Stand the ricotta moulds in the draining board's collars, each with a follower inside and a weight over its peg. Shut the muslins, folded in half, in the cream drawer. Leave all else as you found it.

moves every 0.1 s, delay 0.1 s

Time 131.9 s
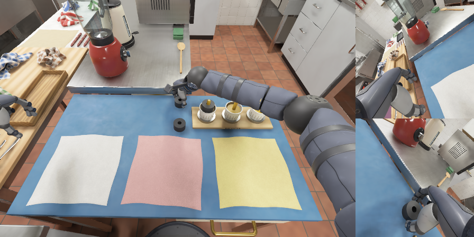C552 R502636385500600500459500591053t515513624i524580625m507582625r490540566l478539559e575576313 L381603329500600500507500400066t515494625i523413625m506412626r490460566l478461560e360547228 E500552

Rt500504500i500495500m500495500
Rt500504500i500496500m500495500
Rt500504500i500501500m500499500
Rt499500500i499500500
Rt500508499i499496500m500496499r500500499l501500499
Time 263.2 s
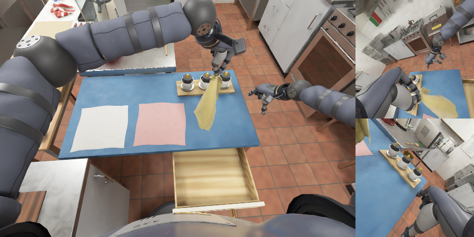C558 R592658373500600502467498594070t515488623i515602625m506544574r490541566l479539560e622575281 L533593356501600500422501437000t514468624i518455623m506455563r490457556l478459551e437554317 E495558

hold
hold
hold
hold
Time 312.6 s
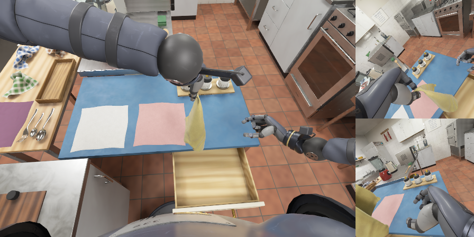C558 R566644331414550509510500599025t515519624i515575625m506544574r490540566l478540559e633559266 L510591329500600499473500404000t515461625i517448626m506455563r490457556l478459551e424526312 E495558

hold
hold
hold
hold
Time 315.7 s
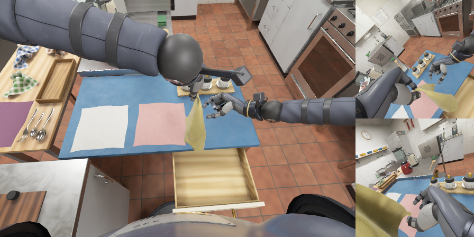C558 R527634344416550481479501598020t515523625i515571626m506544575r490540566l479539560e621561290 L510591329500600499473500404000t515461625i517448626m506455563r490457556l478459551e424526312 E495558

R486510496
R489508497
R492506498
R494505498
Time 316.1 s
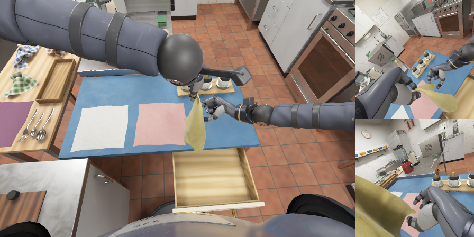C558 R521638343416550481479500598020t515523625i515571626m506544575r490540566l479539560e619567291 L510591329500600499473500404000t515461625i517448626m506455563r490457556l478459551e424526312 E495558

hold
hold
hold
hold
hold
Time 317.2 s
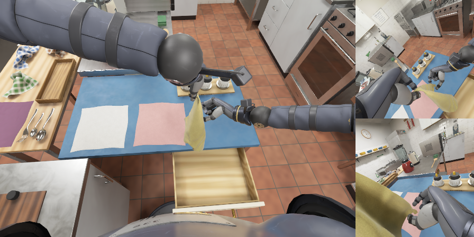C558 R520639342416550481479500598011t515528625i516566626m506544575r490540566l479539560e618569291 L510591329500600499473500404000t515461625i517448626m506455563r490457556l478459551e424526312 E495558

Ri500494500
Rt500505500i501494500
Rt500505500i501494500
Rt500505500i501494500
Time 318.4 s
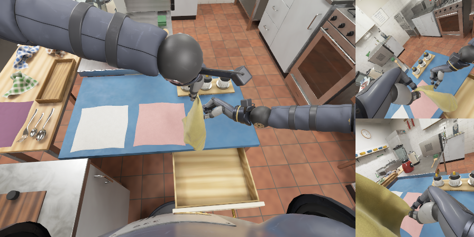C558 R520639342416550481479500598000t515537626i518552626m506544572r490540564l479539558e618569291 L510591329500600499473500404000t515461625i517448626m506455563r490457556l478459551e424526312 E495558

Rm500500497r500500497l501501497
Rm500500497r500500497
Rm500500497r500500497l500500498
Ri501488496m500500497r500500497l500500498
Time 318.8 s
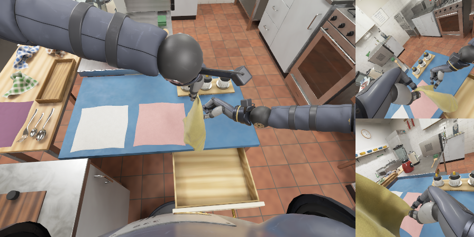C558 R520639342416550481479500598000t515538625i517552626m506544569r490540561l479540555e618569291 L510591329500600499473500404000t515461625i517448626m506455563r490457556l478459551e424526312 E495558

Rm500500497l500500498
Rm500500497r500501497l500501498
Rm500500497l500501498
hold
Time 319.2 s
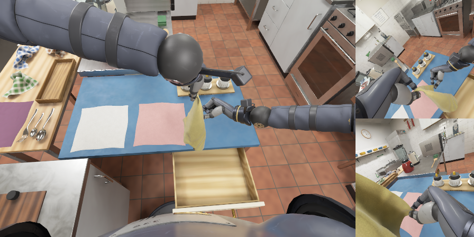C558 R520639342416550481479500598000t515538625i517552626m506544565r490541558l479541552e618569291 L510591329500600499473500404000t515461625i517448626m506455563r490457556l478459551e424526312 E495558

Rm500501498r499501499l500501499
hold
R503499500501501498500r500501499 L498502500
R507498500502501494500r500502499 L497503500500502500500
R511497500502502491500 L496505499500503500500
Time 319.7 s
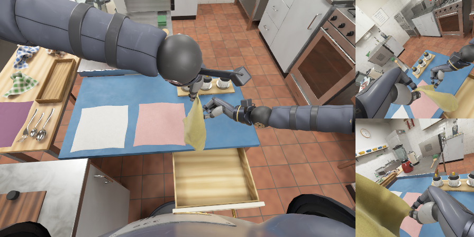C558 R521639343417552483480500598000t515538625i517552626m506545563r490542556l478542551e619569290 L510592329500600499473500404000t515461625i517448626m506455563r490457556l478459551e424526312 E495558

R513497499502502489500 L495506498500503500500e494499498
R515496498502502488500 L494507498500504500500e493501498
R515495499502501488500 L494508498501505500500
R516495499502501488500 L494509498500505500500
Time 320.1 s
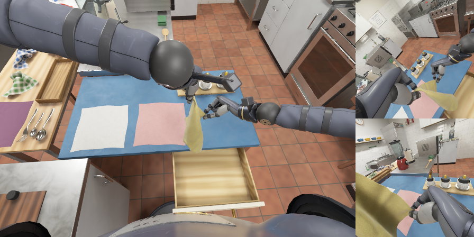C558 R528637342427567487482500598000t515538625i517552626m506545563r490543556l478542551e624570282 L507595329500600500466500406000t515461625i517448626m506455563r490457556l478459551e420527312 E495558

R515495500503501488500 L494510499500505500500
R515494499503501487500 L495511499500505500500
R515494498502500487500 L497511497500505500500
R515494497502500488500 L499511497500505500500
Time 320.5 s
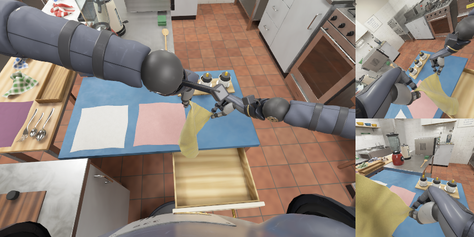C558 R535636342439579490484500599000t515538625i517552626m506545563r490543556l478542551e627569277 L506599328500600500460500408000t515461625i517448626m506455563r490457556l478459551e417530311 E495558

R515493498502500488500 L499511497500505500500
R514492497502500488500 L500512498500505500500
R514493496502499488500 L500512497500505500500
R514493495502497488500 L501511497500504500500
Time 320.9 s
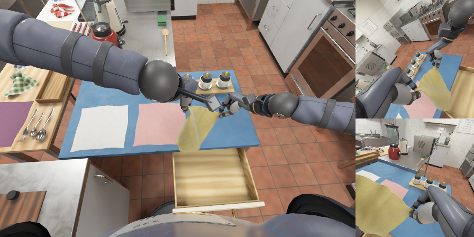C558 R542633341454589492484500599000t515538625i517552626m506545563r490543556l478542551e629565275 L506604327500600500453500412000t515461625i517448626m506455563r490457556l478459551e416533311 E495558

R514491494502496488500 L501511496500504500500
R513491492502495489500 L502512496500504500500e501504501
R512491491502494490500 L503512496500504500500
R512491490502493491500 L504510496500504500500
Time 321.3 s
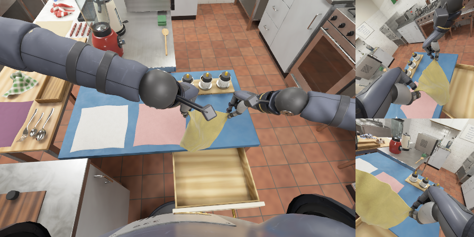C558 R548629338470595493478500597000t515538625i517552626m506545563r490543556l478542551e630561272 L506609325500600500448500414000t515461625i517448626m506455563r490457556l478459551e416536312 E495558

R511490489503492491500 L503510496500504500500
R511490489503492491500 L503510496500504500500
R510490489503492492500 L504509496500503499500
R509490489502491493500 L504508497500502499500
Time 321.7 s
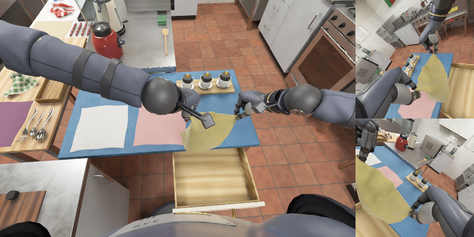C558 R554625333485599495465500594000t515538625i517552626m506545563r490543556l478542551e633557267 L508613324500600500443500418000t516461625i517448626m506455563r490457556l478459551e417539313 E495558

R509490488502491493500 L504508497500502500500
R509490489503491494500 L503507497500502500500
R508491489503492495500 L503506497500502500500
R506492491502493495500 L503505498
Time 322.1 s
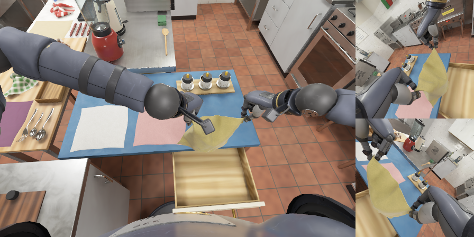C558 R558621328495600498453500589000t515538625i517552626m506545563r490543556l478542551e635553261 L509616322500600500441500420000t516461625i517448626m506455563r490457556l478459551e418542313 E495558

R505494492502494496500 L503505498500501500500
R504495494502495497500 L503504498500501500500
R503496495501496498500 L502503498500501500500
L501501499500501500500
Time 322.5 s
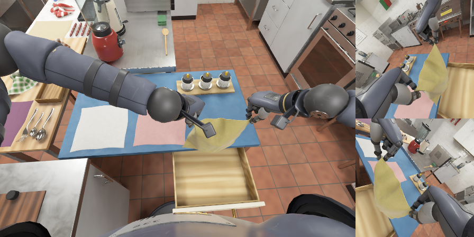C558 R560619326500600500447500585000t515538625i517552626m506545563r490543556l478542551e635552258 L511618322500600500440500420000t516461625i517448626m506455563r490457556l478459551e419543314 E495558

R501499499
L500500500
hold
R499500500
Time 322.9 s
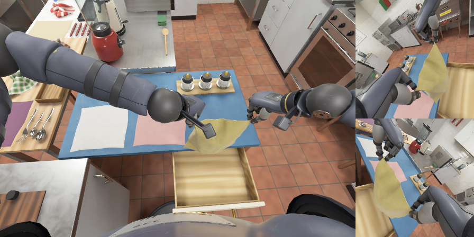C558 R560618325500600500446500584000t515538625i517552626m506545563r490543556l478542551e635551257 L511618322500600500439500421000t516461625i517448626m506455563r490457556l478459551e420543314 E495558

hold
hold
hold
hold
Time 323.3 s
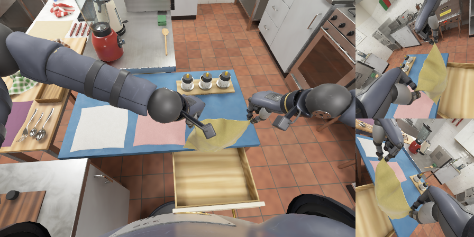C558 R560618325500600500446500584000t515538625i517552626m506545563r490543556l478542551e635551257 L511618322500600500439500421000t516461625i517448626m506455563r490457556l478459551e420543314 E495558

hold
hold
hold
hold
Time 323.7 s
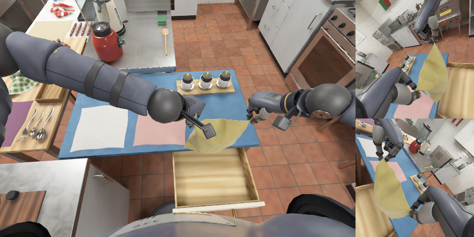C558 R560618325500600500446500584000t515538625i517552626m506545563r490543556l478542551e635551257 L511618322500600500439500421000t516461625i517448626m506455563r490457556l478459551e420543314 E495558

hold
hold
hold
hold
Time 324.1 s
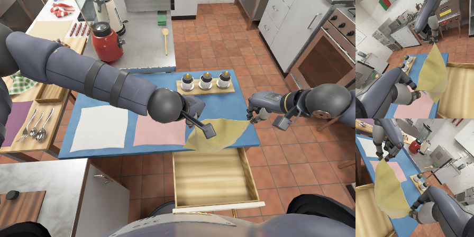C558 R560618325500600500446500584000t515538625i517552626m506545563r490543556l478542551e635551257 L511618322500600500439500421000t516461625i517448626m506455563r490457556l478459551e420543314 E495558

hold
hold
R502504495 L500504495500499500500
R504508490 L499508490
R505512486 L499512486500498500500
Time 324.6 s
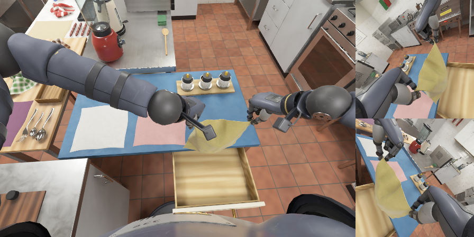C558 R561620323500600500446500584000t515538625i517552626m506545563r490543556l478542551e636551255 L511620320500600500440500420000t516461625i517448626m506455563r490457556l478459551e420545314 E495558

R505514485 L500514485e506511503
R504516485e501497496 L500516485500498500500e507512502
R504517487e501498494 L500517486e507514501
R503518488 L500519487
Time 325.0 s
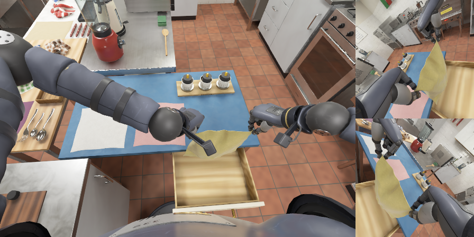C558 R563627318500600500446500584000t515538625i517552626m506545563r490543556l478542551e636550253 L511626314500600500442500419000t516461625i517448626m506455563r490457556l478459551e422549315 E495558

R502518488 L500519489
R501519489 L500519489
R501519490 L500518490e501522498
R501517492 L501517492e498529495
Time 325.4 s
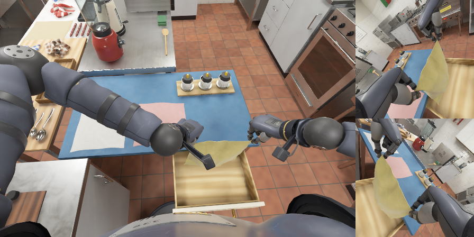C558 R564634313500600500446500584000t515538625i517552626m506545563r490543556l478542551e636550252 L511634309500600500442500419000t516461625i517448626m506455563r490457556l478459551e424557315 E495558

R501516493 L500516494
R500512496 L500513495
R500510497 L500510497e498515496
R500505498 L500505498
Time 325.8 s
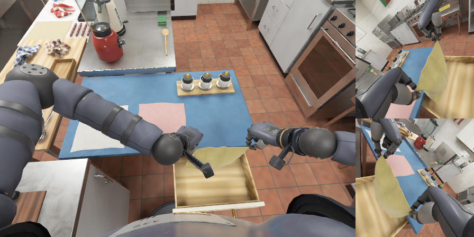C558 R564640311500600500446500584000t515538625i517552626m506545563r490543556l478542551e636552253 L511641307500600500442500419000t516461625i517448626m506455563r490457556l478459551e424566313 E495558

hold
hold
hold
R500500500
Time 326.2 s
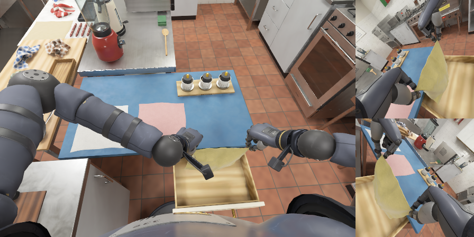C558 R564641311500600500447500585000t515538625i517552626m506545563r490543556l478542551e636552254 L511641307500600500442500419000t516461625i517448626m506455563r490457556l478459551e423569312 E495558

L500500500
hold
hold
hold
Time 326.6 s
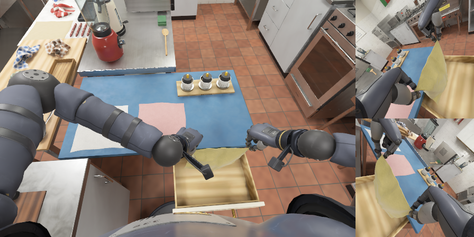C558 R564641311500600500447500585000t515538625i517552626m506545563r490543556l478542551e636552254 L511641307500600500442500419000t516461625i517448626m506455563r490457556l478459551e423569312 E495558

hold
hold
hold
hold
hold
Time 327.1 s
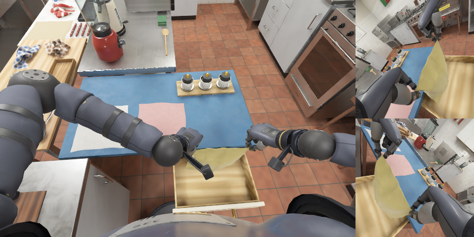C558 R564641311500600500447500584000t515538625i517552626m506545563r490543556l478542551e636552254 L511641307500600500442500419000t516461625i517448626m506455563r490457556l478459551e423569312 E495558

hold
hold
hold
R500503495500499500500 L500503495500501500500
R501507489 L501507489e500517495
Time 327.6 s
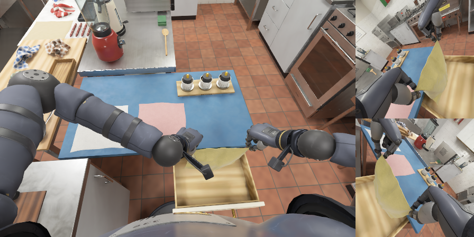C558 R564641311500600500447500584000t515538625i517552626m506545563r490543556l478542551e636552254 L511641307500600500442500419000t516461625i517448626m506455563r490457556l478459551e423569312 E495558

R502510483500499500500 L502510483500501500500e500526492
R502511481500498500500 L502511481500502500500e502524492
R501511480 L502512480
R501511480500499500500 L502512480500501500500e504521492
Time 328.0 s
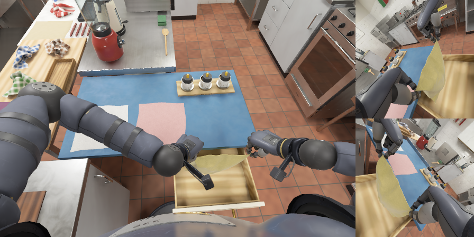C558 R564645304500600500445500583000t515538625i517552626m506545563r490543556l478542551e636551252 L512645301500600500440500420000t516461625i517448626m506455563r490457556l478459551e423577310 E495558

R502511480 L503511480500501500500e502526488
R502511479 L502510480e502525488
R501510479 L502510479e502525487
R501509479 L502510478e501527485
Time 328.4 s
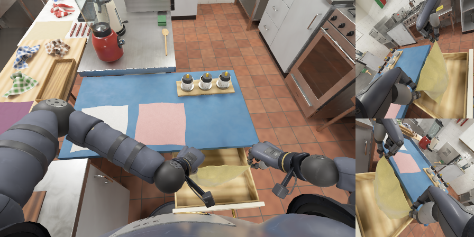C558 R565650296500600500444500583000t515538625i517552626m506545563r490543556l478542551e636551251 L513650292500600500439500421000t516461625i517448626m506455563r490457556l478459551e424587306 E495558

R502509479 L502509479e502524485
R502509479 L501508480e502523484
R502508481 L501507481e501522483
R501507484500499500500 L501507483e501518485
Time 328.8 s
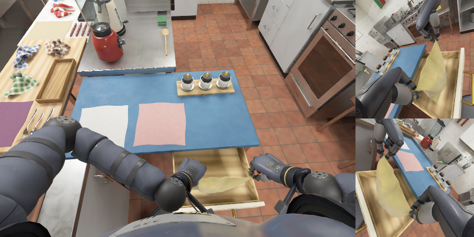C558 R566654286500600500444500583000t515538625i517552626m506545563r490543556l478542551e636551250 L513654282500600500439500421000t516461625i517448626m506455563r490457556l478459551e425600297 E495558

R501505487 L501505487e501514488
R501504490 L501504491e500512489
R500506499 L500506499e495510489
R499509508 L499509507e493505493
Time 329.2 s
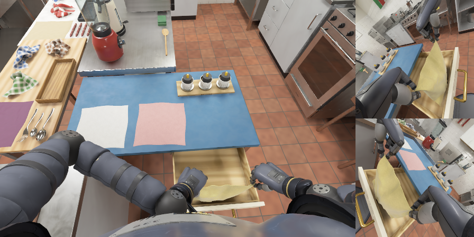C558 R566656281500600500443500582000t515538625i517552626m506545563r490543556l478542551e636552250 L514656277500600500439500421000t516461625i517448626m506455563r490457556l478459551e425605292 E495558

R499510514 L498510514
R498510516 L498510516
R498509517 L499510516
R499509516 L499510516
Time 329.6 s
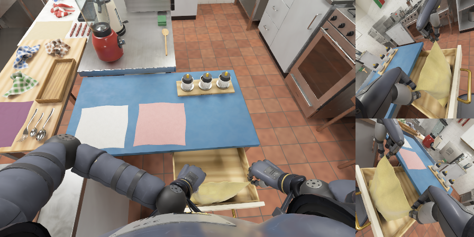C558 R566660286500600500443500582000t515538625i517552626m506545563r490543556l478542551e636555253 L513660282500600500439500421000t516461625i517448626m506455563r490457556l478459551e423605292 E495558

R499508516 L498508516
R498508516 L498508516e496494505
R498508516 L498508517e497494505
R499508517 L499508517e497495503
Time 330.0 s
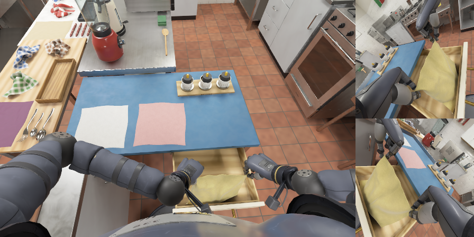C558 R565664293500600500443500582000t515538625i517552626m506545563r490543556l478542551e635559258 L513664289500600500439500421000t516461625i517448626m506455563r490457556l478459551e421603293 E495558

R499508517 L499508517e497496502
R498508516 L499508516e498496503
R498509516 L498509516
R498509516 L498509516
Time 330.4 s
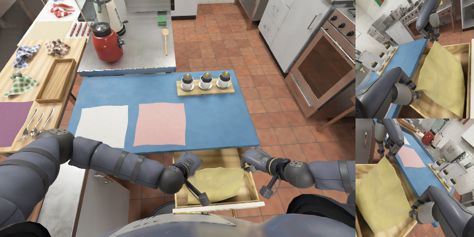C558 R565668300500600500443500582000t515538625i517552626m506545563r490543556l478542551e633563262 L512668296500600500439500421000t516461625i517448626m506455563r490457556l478459551e420601294 E495558

R499508516 L498509516
R499508516 L498508516
R499509516 L498509516
R499509516e494506514 L498509516
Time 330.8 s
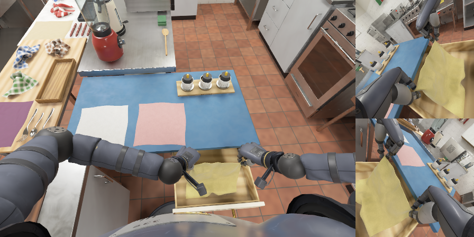C558 R564671307500600500443500582000t515538625i517552626m506545563r490543556l478542551e631566266 L512671303500600500439499421000t516461625i517448626m506455563r490457556l478459551e419600295 E495558

R498509516 L499509516
R498509516 L499509516e503496504
R499510515 L499510516
R499510515 L499510515
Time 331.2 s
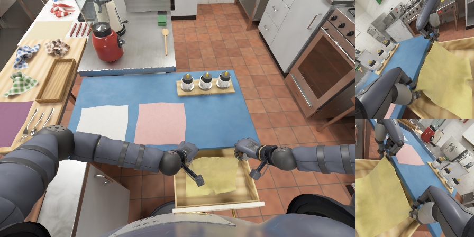C558 R564675314500600500443500582000t515538625i517552626m506545563r490543556l478542551e629569272 L511675310500600500439499421000t516461625i517448626m506455563r490457556l478459551e420599296 E495558

R499510515 L499510514
R498509514 L498509513
R499507512 L498507511
R499505509 L499506509
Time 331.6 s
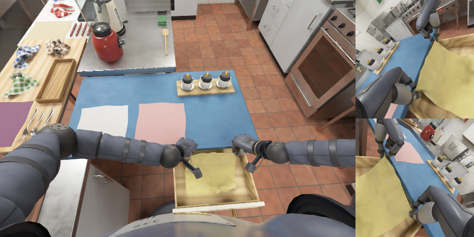C558 R563680320500600500443500582000t515538625i517552626m506545563r490543556l478542551e626573276 L511680316500600500439499421000t516461625i517448626m506455563r490457556l478459551e421599297 E495558

R499503505 L500503505
hold
hold
hold
